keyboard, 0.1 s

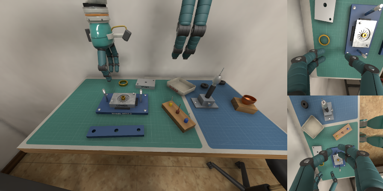R 83 60 233, -2 100 -2, -14 -2 -99, 13, tips 0 -16 145, 12 14 146, -12 15 147. L -118 162 323, 0 100 1, -2 1 -100, 49, tips 0 34 145, 12 -33 146, -12 -33 146. Base. Head 0 40. Camera 240, 0 65 76, 100 0 0

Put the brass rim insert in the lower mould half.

R> d27 r2 s1 e1 L> d8 f5 w10
